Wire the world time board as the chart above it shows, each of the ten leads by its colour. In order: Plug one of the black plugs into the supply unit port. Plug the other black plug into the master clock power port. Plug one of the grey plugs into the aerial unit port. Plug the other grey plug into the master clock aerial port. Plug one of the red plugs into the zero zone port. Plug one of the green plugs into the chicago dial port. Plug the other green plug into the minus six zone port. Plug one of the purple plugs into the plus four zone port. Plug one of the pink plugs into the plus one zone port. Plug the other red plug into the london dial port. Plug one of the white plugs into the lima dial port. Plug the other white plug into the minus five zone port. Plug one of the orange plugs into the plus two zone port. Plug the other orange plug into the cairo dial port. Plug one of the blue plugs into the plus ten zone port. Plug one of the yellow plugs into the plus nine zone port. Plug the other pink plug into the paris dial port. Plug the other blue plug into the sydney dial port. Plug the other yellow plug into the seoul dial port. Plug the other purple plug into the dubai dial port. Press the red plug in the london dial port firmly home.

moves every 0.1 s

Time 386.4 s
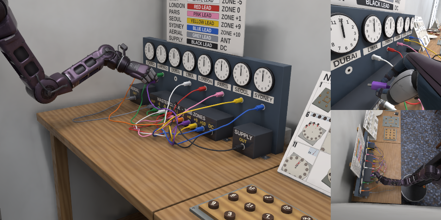C518 R493590614559571538568480430003t512528604i513550605m506537553r492536547l482535543e398586571

R527503522497523496500
R524501518498515497500
R514499510499507498500
R505498503
Rt502513496i502487496
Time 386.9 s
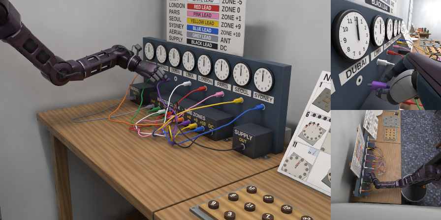C518 R502591620568570524553476419003t512528604i513550605m506537553r492536547l482535543e408574584

Rt501509498i501492498
Rt501507498i501493498m500500501
Rr500500501l500500501
hold
hold
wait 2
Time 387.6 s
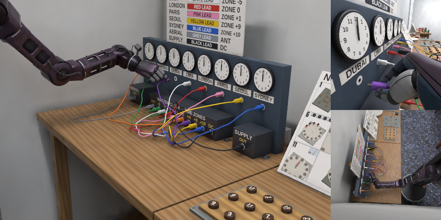C518 R502591620568570524554476419004t512528605i513551605m506537553r492536548l482535544e408574584

R502499502500502500500
R504498504500505500500
R506497505500506499500i501493498m500500501r500500501
R506497505500506499500
R505497504m500500502l501500501
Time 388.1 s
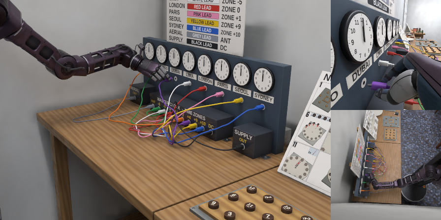C518 R504590622570569519547475415004t512528605i513551605m506537554r492536549l482535544e412568588

R504498502
R503499502t501507498
R503499502
R501499502
R500499501
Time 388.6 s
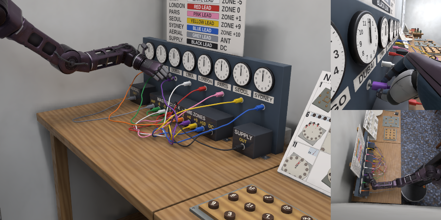C518 R506590623570569518546475415004t512528604i513551606m506537555r492536549l482535545e414564589

Rt503508498i501492498
Rt503509497i502490497m500500499r500500499l500500499
Rt503510497i502489496m500500498
Rt503511497i502487496r499500498
Rt503512496i502486495l500500499
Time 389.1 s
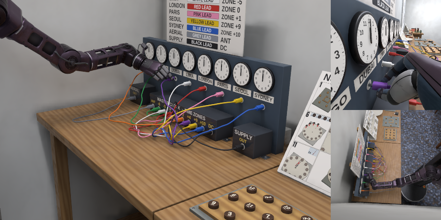C518 R506590624570569518546475415003t512529604i513551605m506537554r492536548l482535544e415564589

Rt503513496i502486495
Rt504513496r500501499
Rm499501499
hold
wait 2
R501500501
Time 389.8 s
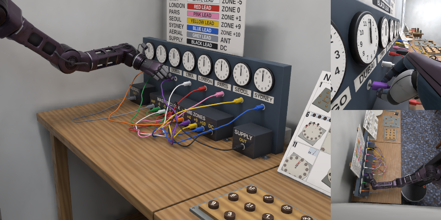C518 R506590624570569518546475415003t512529604i513551605m505538553r491536547l482535543e415564589

R502500502t505520492i504480491m500499500
R502499503t506524490i505476489
R503499504
Ri505476489
hold
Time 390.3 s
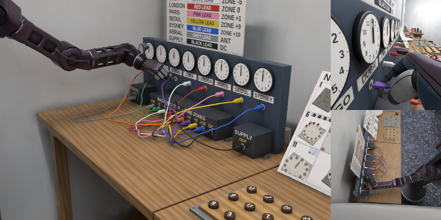C518 R507590624570569518546475415001t509530604i513550605m505537553r491536547l482535543e416562590

hold
hold
R500500500t510521491i504478490
R498500498t510519493i504480492
R495500496t510517494i503482493
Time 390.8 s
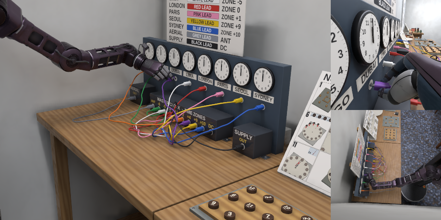C518 R507590624570569518546475415001t510530604i513550605m505537553r491536547l482535543e415563590

R492499495t509516494i503484494
R491499494t506514495i502487495
R490499494t502509497i501493498
R494499495t500507498i501494498m500500501
Rt499506498r500499501l500500501
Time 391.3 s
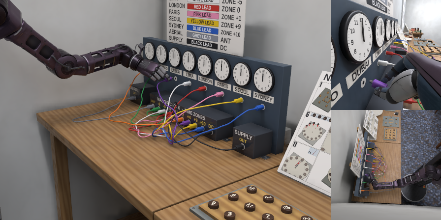C518 R503590622570569518547476415003t516529604i513551605m505537553r491536547l482535543e411568588

Rt499506498m500500502
Rr500499502
hold
hold
hold
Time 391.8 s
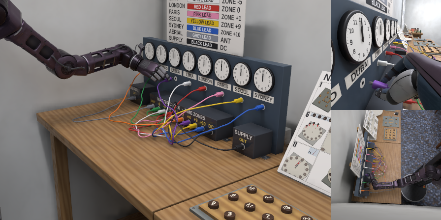C518 R503590622570569518546475415003t514528604i513551605m505537555r491535549l481535544e411568588

R498499499m500500501l501500501
hold
hold
R499499499
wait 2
R502498500500499505500
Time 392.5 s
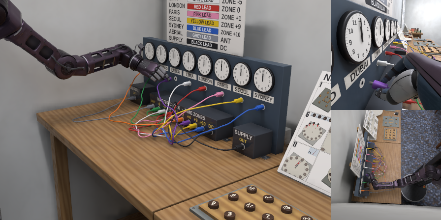C518 R503590622569570518547476415003t514528604i513551605m505537555r491535549l482535545e411569587

R504498501501497510500
R505498501502496513500
R505498501502496512500
R505498501501497508500
R504499502
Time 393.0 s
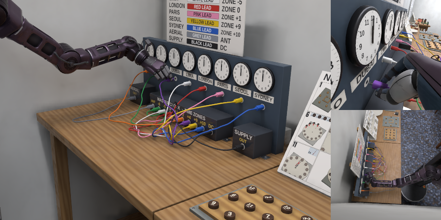C518 R506590623555580523555486418003t514528604i513551605m505537555r491535549l482535545e414564590

R503500503t500506498
R503499503
hold
Rt501507498
Rt501508498i501491497m500500499
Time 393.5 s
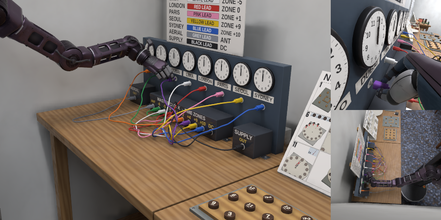C518 R507590623555581523555486418003t512529604i513551605m505537555r491535549l482535545e416562590

Rt502509498i502490497r500501499l500500499
Rt502510497i502488496m500500498r500501498
R500500501t502517494i503482493m500500499
R501500502t503523490i504476489
R502499503t504523490i505475489l500500499
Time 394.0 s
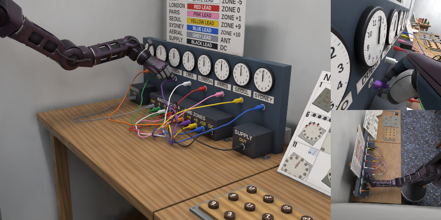C518 R507590624555581523555486417001t512530604i513551605m505537554r492536548l482535544e417561590

R502499504i505475488m500501499
R502499504
hold
hold
hold
R501501504
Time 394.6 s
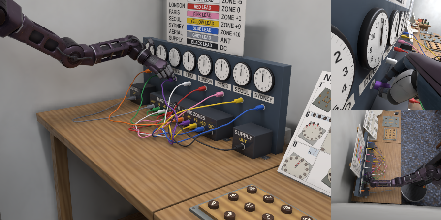C518 R508590624555581523555486417001t511531604i513551605m505538553r492536547l482535543e418559591

R502501506
R503500507
R504501507
hold
Rt509520491i505475488
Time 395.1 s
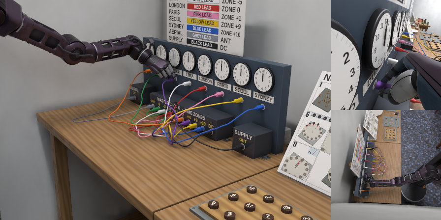C518 R509590625555581522554486417000t509532603i513551606m505538553r492536547l482535543e420557591

hold
hold
R501500507
R502499508
hold
hold
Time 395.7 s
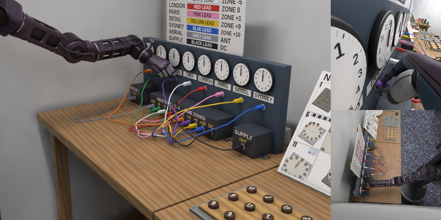C518 R509590626555581522554486417000t512533603i513552606m505538553r492536547l482535543e420555592

Rt505518492
hold
hold
R499500501t503509497i502486495
R498499498500500500500t501500500i500499500
R499498498t500498500i500502500
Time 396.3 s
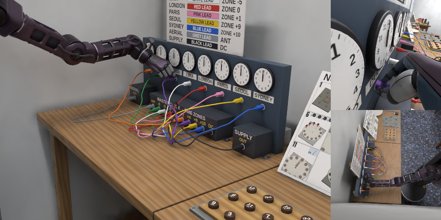C518 R509590626554581522554486417002t513531603i513553606m505538553r492536547l482535543e419557592

R498495498499500500500t500497500i500504500
R494485494t500490500i500508499m500500502r500500501l500500501
R487474489501500500500t500489501i500507500m500499506r500499504l501498502e480512507
R477465483502500501500i500504500m500500505r500499503l501499504e465512516
R467462477503500502500m500500505r500498505l500499503e454506523
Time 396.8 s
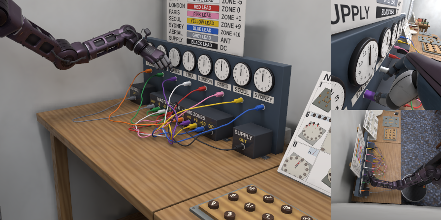C518 R503578621553581524555488417016t513520604i513561606m505538558r492535550l482533546e411561595

R461462473503501502500i500499500m500499504r500499504e449495529
R459464472503501502500r500499504l500500501e449483532
R456469471502501502500m500499503r500500502l500500501e453483525
R456478472502500503500r500500502e456483519
R467505481502500503500r500500501l500500501e466496507
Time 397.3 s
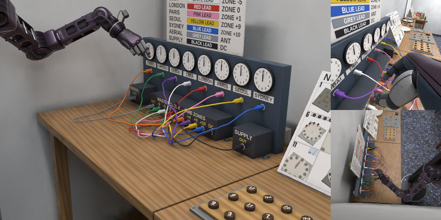C518 R484564608550582529555495417016t512519604i513560606m505536562r492534555l482533547e385556607

R480530491503501502500l501500501
R490539498502501502500l501500501e488521488
R494532501l500500501e494519488
R496518500501500501500l500500501
R498505499l500500501
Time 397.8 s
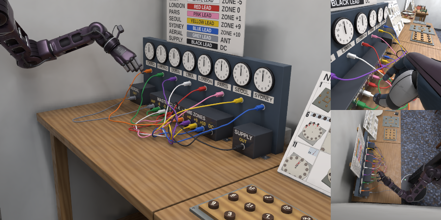C518 R478578606548582531555500417016t512519604i513560606m505536562r492534556l482533549e378563604

hold
hold
hold
hold
R511497491500500499500
R524495482501500498500
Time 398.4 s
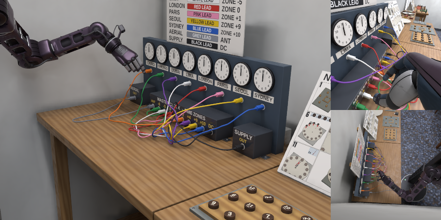C518 R481578604549582531555499417016t512519604i513560606m505536562r492534556l482533549e380563604

R537495475501500498500
R545496472502500498500
R549496471502500497500
R551495471502500497500
R551495471502500497500
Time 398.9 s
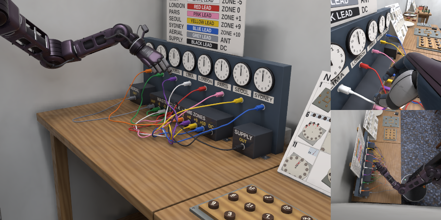C518 R505576591552579534555500416016t512519604i513560606m505536562r492534556l482533549e401562599

R550496472502500497500
R548501476502500497500
R543506482502500497500
R531513492
R518517502
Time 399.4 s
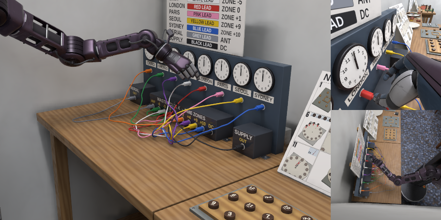C518 R526578582554576536555500416016t512519604i513560606m505536562r492534556l482533549e421558589

R507512505
hold
R499500500
hold
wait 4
R499500500
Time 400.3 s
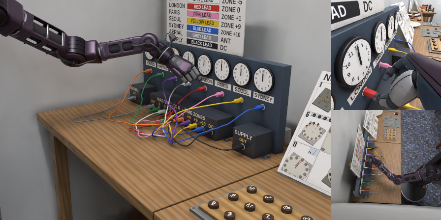C518 R528582583555576536555500416016t512519604i513560606m505536562r492534556l482533549e423558588

hold
hold
hold
R504504504t500503500i500496499
R510509508500499499500t501511498i501488497m500500498r500500498l500500499
R510513508t500504499i500495499m500501500r500500499l500500501
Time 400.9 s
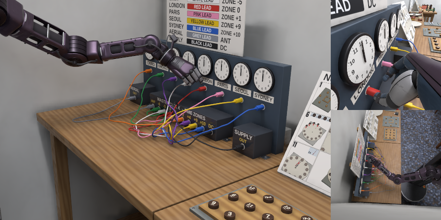C518 R530584585555576536555499417011t513522604i513556605m505536562r492534555l482533549e425557586

R506514505t501512497i501489497m500500498r500500498l500500499
R502513502t500501500i500500501m500500501r500500501l500500501
R499511500t501509498i501492498m500500498r500500499l501500499
R498506500t499492502i499508502m500500501r500500501l501500501
Rr500500501
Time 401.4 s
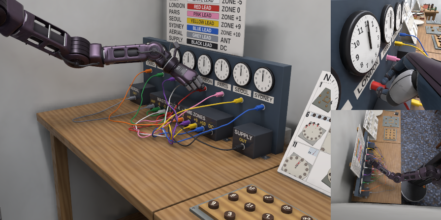C518 R532590586555575536555499417001t514530603i514550604m505537561r492534554l482533549e427558583

Rt499490502i499509502
Rt499496501i499504501
Rt500499500i500501500
Ri500499500
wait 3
Rt500504500i500494500
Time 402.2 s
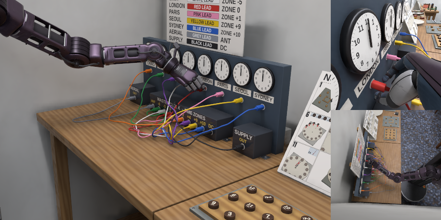C518 R532590587555575536556499417012t513522604i513557606m505536562r492534555l483533550e427558583

R498500500
Rt500504500i500494500
R499500499t500503500
R499500500t500503500i500499499
Rt500503500
